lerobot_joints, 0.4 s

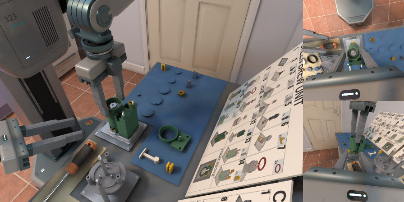R joints 73 87 -94 141 -59 11 -51, 435 -191 98, 39 86 -34, 91 -42 0, 46. L joints 109 7 -99 104 -73 79 94, 485 -79 117, 0 0 -100, 0 100 0, 63. Torso joints 620. Camera 808 -386 538, -38 61 -70, 87 49 -4
{"right_j1.pos": 72.6, "right_j2.pos": 86.5, "right_j3.pos": -94.4, "right_j4.pos": 141.1, "right_j5.pos": -59.5, "right_j6.pos": 11.0, "right_j7.pos": -51.2, "right_grip.pos": 36, "left_j1.pos": 109.3, "left_j2.pos": 6.7, "left_j3.pos": -98.8, "left_j4.pos": 104.3, "left_j5.pos": -72.7, "left_j6.pos": 79.3, "left_j7.pos": 94.5, "left_grip.pos": 50, "t1.pos": 619.8}

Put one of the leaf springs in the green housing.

{"right_j1.pos": 72.8, "right_j2.pos": 86.4, "right_j3.pos": -94.6, "right_j4.pos": 141.1, "right_j5.pos": -60.2, "right_j6.pos": 11.0, "right_j7.pos": -50.3, "right_grip.pos": 36, "left_j1.pos": 111.8, "left_j2.pos": 13.7, "left_j3.pos": -96.7, "left_j4.pos": 104.8, "left_j5.pos": -69.9, "left_j6.pos": 83.4, "left_j7.pos": 88.7, "left_grip.pos": 18, "t1.pos": 619.7}
